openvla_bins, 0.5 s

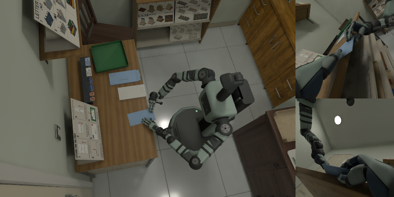R 28 106 1871, -24 91 -33, 7 -33 -94, 7, tips 13 29 104, 20 48 106, 5 48 106, -8 34 56. L 27 226 1857, -28 20 94, 71 70 6, 25, tips 46 -87 62, 22 -120 82, 4 -129 86, -15 -121 83. Base. Camera 2589, 7 -37 -93

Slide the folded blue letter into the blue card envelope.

128 128 128 128 128 128 0 128 132 128 128 129 128 128 129 127 128 128 128 128 128 128 128 128 128 32 128 128 128 128 128 128 128 128 128 128 128 126 128 128 128
